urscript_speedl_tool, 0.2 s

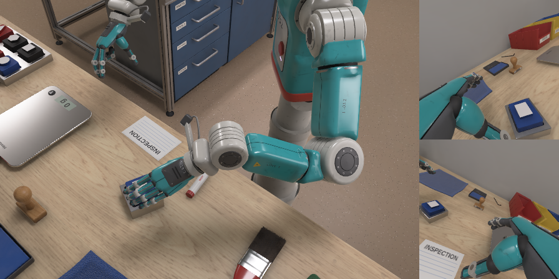R -177 515 642, 23 90 -36, -82 -2 -58, 63, tips 10 -8 81, 16 69 82, 4 70 83, -6 27 43, -14 26 39. L -87 566 396, -45 82 35, 74 12 66, 63, tips 10 23 71, 14 -86 72, 3 -86 72, -8 -86 70, -20 -81 56. Camera 690, 2 75 66, 100 -3 0

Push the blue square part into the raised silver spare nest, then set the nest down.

speedl(in_tool([0.000, 0.000, 0.000, 0.00, 0.00, 0.00]), a=5) # right
rq_move(0) # right
set_thumb([0.000, 0.000, 0.000]) # right
set_index([0.000, 0.000, 0.000]) # right
set_middle([0.000, 0.000, 0.000]) # right
set_ring([0.000, 0.000, 0.000]) # right
set_little([0.000, 0.000, 0.000]) # right
speedl(in_tool([0.009, -0.001, -0.028, 0.00, 0.00, 0.00]), a=5) # left
rq_move(0) # left
set_thumb([0.000, 0.000, 0.000]) # left
set_index([0.000, 0.000, 0.000]) # left
set_middle([0.000, 0.000, 0.000]) # left
set_ring([0.000, 0.000, 0.000]) # left
set_little([0.000, 0.000, 0.000]) # left
